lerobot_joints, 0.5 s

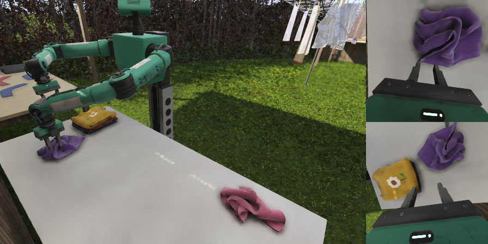R joints 87 32 -90 93 98 -80 -31, 604 -90 1006, -9 22 -97, 100 2 -9, 55. L joints 82 21 -100 66 90 -74 -35, 716 118 880, 0 -4 -100, -99 -16 1, 34. Torso joints 680. Base. Camera 901 1078 1461, -68 -55 -49, -64 77 3
{"right_j1.pos": 86.6, "right_j2.pos": 32.4, "right_j3.pos": -89.6, "right_j4.pos": 92.9, "right_j5.pos": 97.7, "right_j6.pos": -80.2, "right_j7.pos": -31.1, "right_grip.pos": 50, "left_j1.pos": 82.1, "left_j2.pos": 20.6, "left_j3.pos": -99.7, "left_j4.pos": 65.8, "left_j5.pos": 89.8, "left_j6.pos": -73.5, "left_j7.pos": -35.0, "left_grip.pos": 31, "t1.pos": 680.4, "forward.pos": 0.0, "left.pos": 0.0, "turn_left.pos": 0.0}

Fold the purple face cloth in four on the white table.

{"right_j1.pos": 86.6, "right_j2.pos": 32.4, "right_j3.pos": -89.6, "right_j4.pos": 93.0, "right_j5.pos": 97.8, "right_j6.pos": -80.2, "right_j7.pos": -31.1, "right_grip.pos": 50, "left_j1.pos": 79.3, "left_j2.pos": 17.0, "left_j3.pos": -102.1, "left_j4.pos": 59.8, "left_j5.pos": 88.5, "left_j6.pos": -71.2, "left_j7.pos": -35.8, "left_grip.pos": 31, "t1.pos": 680.2, "forward.pos": 0.1, "left.pos": 0.1, "turn_left.pos": 0.0}
